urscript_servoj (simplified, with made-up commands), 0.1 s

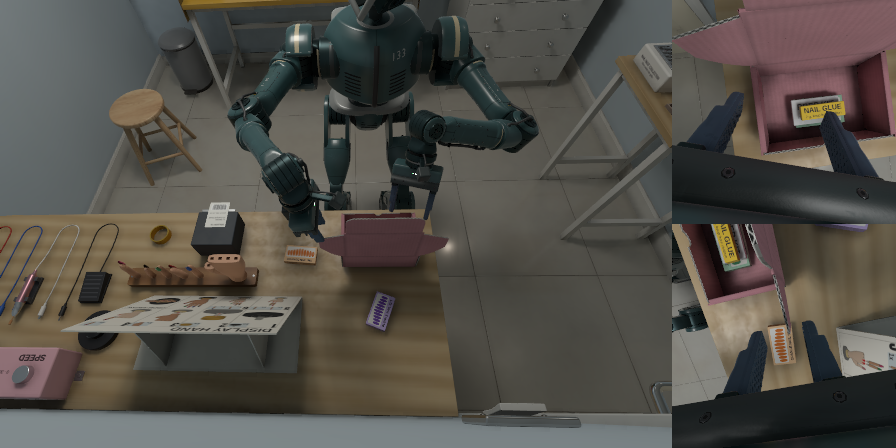R joints 97 20 -72 51 -87 104 -56, 599 -150 221, 1 22 -98, 100 -1 0, 35. L joints 80 27 -63 104 -120 98 47, 525 69 177, 48 -11 -87, -33 -94 -6, 75. Torso joints 263. Base. Camera 968 -73 892, -49 -5 -87, -1 100 -5
right: servoj([1.6997, 0.3554, -1.2530, 0.8844, -1.5197, 1.8078, -0.9794])
right: rq_move(173)
left: servoj([1.3931, 0.4628, -1.0952, 1.8135, -2.0893, 1.7073, 0.8177])
left: rq_move(82)
set_torso([0.263])
set_base([0.000, 0.000, 0.0000])

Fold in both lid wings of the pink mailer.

left: servoj([1.4244, 0.4916, -1.0651, 1.7756, -1.9868, 1.7019, 0.6249])
left: rq_move(89)
set_base([0.000, 0.000, -0.0001])
